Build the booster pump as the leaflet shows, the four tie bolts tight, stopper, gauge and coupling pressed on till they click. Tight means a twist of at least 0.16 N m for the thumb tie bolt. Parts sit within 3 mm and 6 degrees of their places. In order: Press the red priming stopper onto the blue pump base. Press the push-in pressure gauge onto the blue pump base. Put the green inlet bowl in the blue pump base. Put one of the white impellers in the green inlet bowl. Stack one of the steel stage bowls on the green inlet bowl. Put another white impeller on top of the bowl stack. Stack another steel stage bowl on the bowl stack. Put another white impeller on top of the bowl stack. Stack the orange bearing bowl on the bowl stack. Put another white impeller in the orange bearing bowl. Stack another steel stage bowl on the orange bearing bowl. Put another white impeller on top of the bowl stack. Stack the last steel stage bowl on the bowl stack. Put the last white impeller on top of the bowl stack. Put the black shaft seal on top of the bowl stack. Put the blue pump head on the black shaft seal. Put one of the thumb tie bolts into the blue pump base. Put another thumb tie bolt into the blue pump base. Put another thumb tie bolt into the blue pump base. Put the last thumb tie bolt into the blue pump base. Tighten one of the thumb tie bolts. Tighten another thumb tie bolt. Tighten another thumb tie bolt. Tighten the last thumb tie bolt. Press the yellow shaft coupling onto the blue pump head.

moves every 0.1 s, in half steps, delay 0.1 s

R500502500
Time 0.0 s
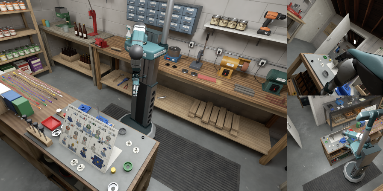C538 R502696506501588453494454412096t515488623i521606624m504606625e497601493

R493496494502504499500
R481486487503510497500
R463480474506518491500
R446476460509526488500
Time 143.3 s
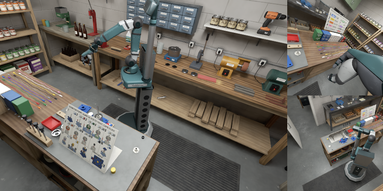C538 R387668564501599490400500493013t515527624i516567625m506543574e494578591

B528502577
B528502578
B528502575
B526502572
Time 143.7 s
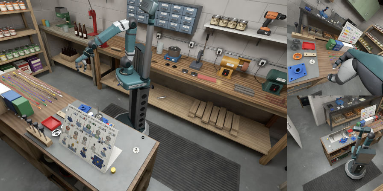C538 R385668534503599490405500470013t515527624i516567625m506543574e483578586

B524502568
B522502561
B519501553
B516501544
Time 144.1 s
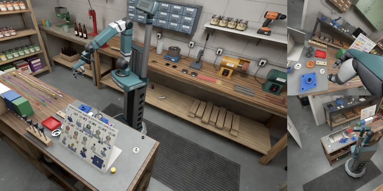C538 R389668509505599491412500452013t515527624i516567625m506543574e474578579

B512501536
R500502500 B509501526
B505501516
R500502502
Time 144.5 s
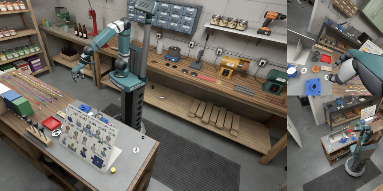C538 R393668498506599492417500444013t515527624i516567625m506543574e471578575

hold
hold
hold
hold
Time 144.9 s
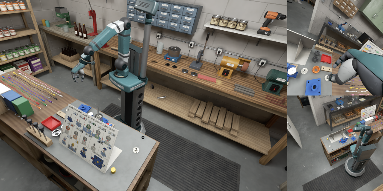C538 R393668498506599492417500444013t515527624i516567625m506543574e470578575

hold
hold
hold
R495522495496504499500t500495500i500505500 B500500500
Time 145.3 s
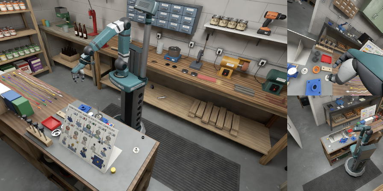C538 R393668498506599492418500443013t515527624i516567625m506543574e470578575

R488546489494508499500t500483500i500517500
R480572481491512496500t500477500i500522500
R475586475487516495500
R473596475485518494500
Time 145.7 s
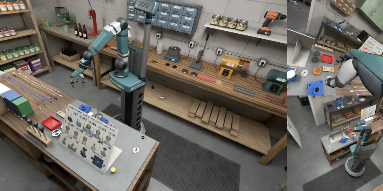C538 R390679494507599486414499449040t515509625i515585626m506543574e465578570

R473600475484518496500
R473602475484518496500
R473600475484518496500
R473600475484518496500
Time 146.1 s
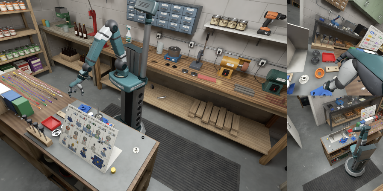C538 R385699488509596475408498461049t515503624i516590626m506543574e448581554

R471602474485518494500
R471602474483518494500
R473600475483518496500
R475598475484516496500
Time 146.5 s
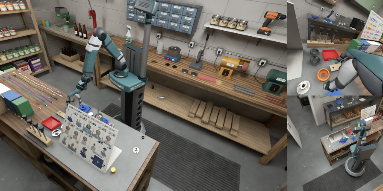C538 R379720482509592463404499473049t515503624i516590626m506543574e429591538

R477590478486514497500
R481572485488510497500
R489552493494506499500
R496528499
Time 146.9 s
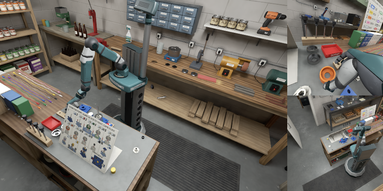C538 R375737478508589454402500482049t515503624i516590626m506543574e416606526

hold
hold
R498502500
R499504498
R501514494
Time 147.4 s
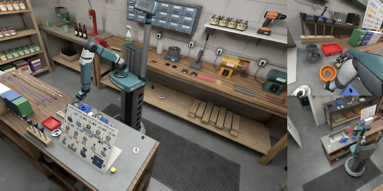C538 R375739478508588454402500482049t515503624i516590626m506543574e414609524

R503526488500498500500
R502530484
R501528486500498500500
R502518492
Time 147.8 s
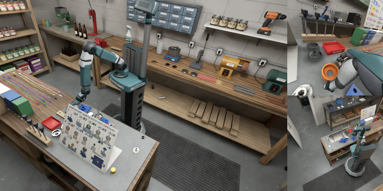C538 R375743475509588454402500481049t515503624i516590626m506543574e413613522

hold
hold
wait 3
R500504500
hold
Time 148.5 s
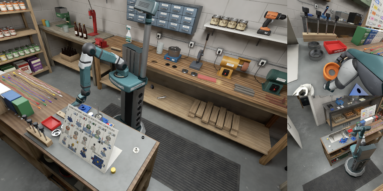C538 R375745474509588454402500481049t515503624i516590626m506543574e412615520

hold
hold
Rt500512500i500489500
Rt500505500i500497500
Rt500504500i500497500
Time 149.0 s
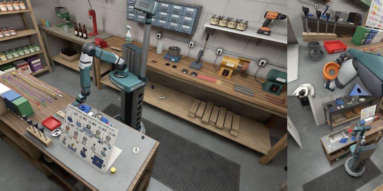C538 R375745474509588454402500480040t515509624i515584626m506543574e412615520

Rt500504500i500496500
Rt500504500i500496500
Rt500504500i500496500
Rt500501500i500498500
Rt500505500i500494500m500500499
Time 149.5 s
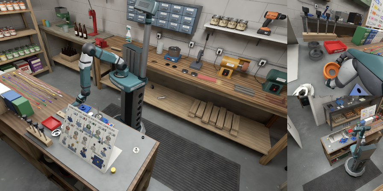C538 R375745474509588454402500481035t515512624i515581626m506544573e412615520

Rt501509499i501490499m500500497
Rt501510499
R500492500t501511499i501489499m500500497
R500470500t500512499m500500497
R504444499m500500497
R511420497500498500500t501511499m500500497
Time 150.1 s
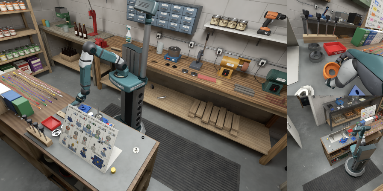C538 R376741474509588454402500481034t515513624i516580626m506544569e413613522

R522410493500494500500
R538410489500492500500m500500497
R555420485500488500500
R569428478500486500500m500500497
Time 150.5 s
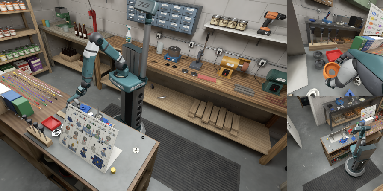C538 R381722473511588454403500476034t515513624i516580626m506544566e424598530

R578436476500484498500
R582438475500482498500
R582438475500480500500m500501499
R583440473500480500500
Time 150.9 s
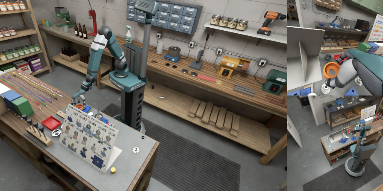C538 R397707469516588456406500465034t515513624i516580626m506544564e439588538

R583440473500480498500
R583438473500480498500
R585438474500480500500
R585438472498478500500
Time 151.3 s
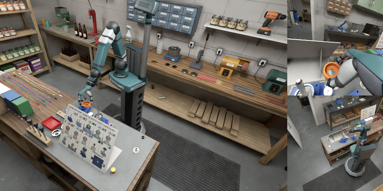C538 R414694464522589459412500452035t515513624i516580626m506545563e451581548

R585446472500480498500
R583456473500480498500
R565482479500484498500
R536516486
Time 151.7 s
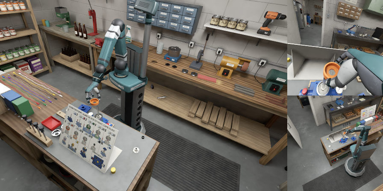C538 R430683460528588463420500440035t515513624i516580626m506545563e459579558

R515530491498496500500
R507520496
hold
R502502500
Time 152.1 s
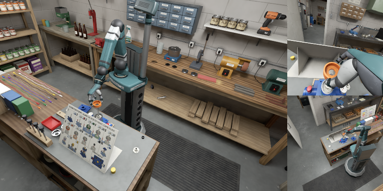C538 R434687459529588463422500437035t515513624i516580626m506545563e459579556

hold
hold
R500516500
R498534501
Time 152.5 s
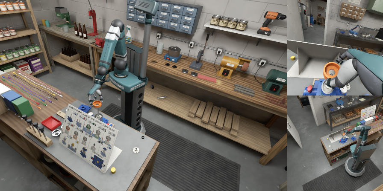C538 R434687459529588463422499437035t515513624i516580626m506545563e459579555

R498552500
R498564500
R500576502
R500582502
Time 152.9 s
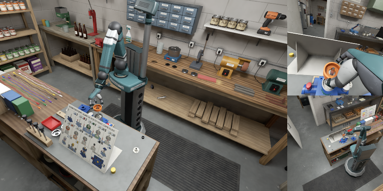C538 R433698459529588463422500438035t515513624i516580626m506545563e456581547

R500574500
R500560500
R500542502
R498526501
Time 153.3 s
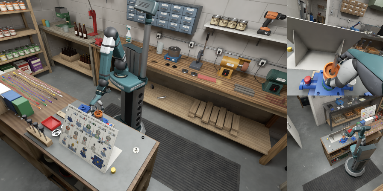C538 R434713459529588463422500437035t515513624i516580626m506545563e451587532

R498516500
R500514500
hold
hold
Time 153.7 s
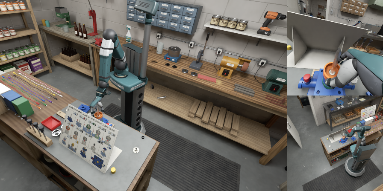C538 R434716459529588463422499438035t515513624i516580626m506545563e449590528

hold
Rt501506500i500494500
Rt500499500i500499500
Rt500498500i500502500
Rt500496500i500504500
Rt500494500i500506500m500499503
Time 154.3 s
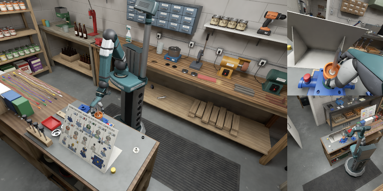C538 R434716459529588463422499438038t515511624i516582626m506545563e449590528

Rm500500506
Rt500497500m500500506
Rm500500506
R498496500m500499505
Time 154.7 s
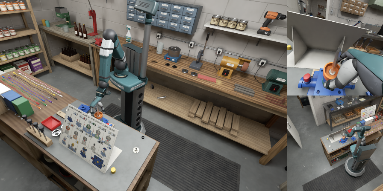C538 R434716459529588463422499438045t515506624i515587626m506544569e449590528

R498482500m500499504
R500470502t500501500
R500468502
R500478500
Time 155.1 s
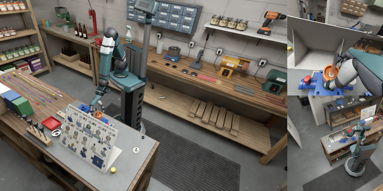C538 R433711459529588463422499438045t515506624i515587626m506543574e450588531

hold
hold
R500502500
hold
R500488502t500511500i500490500
